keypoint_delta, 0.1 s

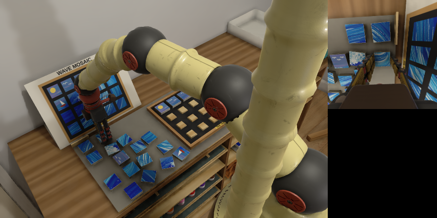R -304 902 770, 1 100 0, -62 1 79, 50. Base. Camera 940, -3 70 71, 100 5 0

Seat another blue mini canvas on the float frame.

R500496500497499503502499496 B500500500
